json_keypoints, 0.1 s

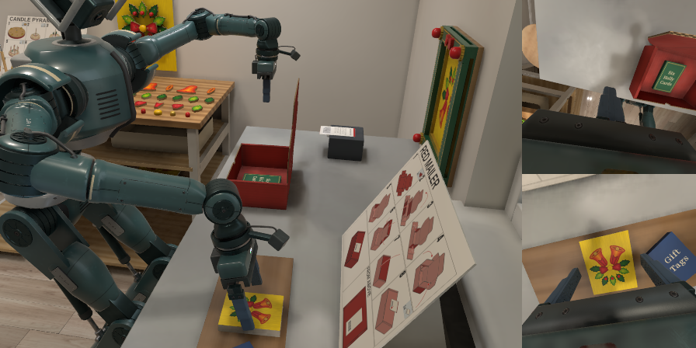R 550 -414 827, 25 1 -97, 6 -100 1, 107. L 453 326 972, 0 -1 -100, 4 -100 1, 0. Base. Camera 667 -1046 1408, -14 88 -45, 99 17 2
{"right": {"points": [520.5, -415.1, 943.3, 546.7, -351.0, 826.5, 554.2, -477.8, 827.6]}, "left": {"points": [452.9, 326.9, 1091.8, 453.7, 316.2, 971.9, 452.9, 336.2, 971.8]}, "base": [0.0, 0.0, 0.000]}

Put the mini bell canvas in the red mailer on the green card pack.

{"right": {"points": [520.1, -414.3, 926.9, 546.3, -351.6, 810.2, 553.6, -475.3, 811.2]}, "left": {"points": [452.8, 327.1, 1091.9, 453.6, 316.4, 972.0, 452.8, 336.3, 971.8]}, "base": [0.0, -0.1, 0.000]}
